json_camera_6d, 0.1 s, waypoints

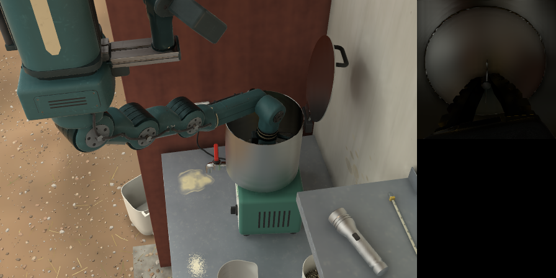R 177 76 1762, -4 69 72, 0 72 -69, 11. Base. Camera 1553, -4 -69 -72
{"arm": {"position": [0.177, 0.076, 1.762], "rotation": [0.999, 0.027, 0.034, 0.004, 0.722, -0.691], "gripper": 0.011}, "base": [0.000, 0.000, 0.000]}

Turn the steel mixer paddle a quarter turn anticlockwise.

{"arm": {"position": [0.181, 0.078, 1.761], "rotation": [0.993, -0.054, 0.102, 0.109, 0.723, -0.682], "gripper": 0.005}, "base": [0.000, 0.000, 0.000]}
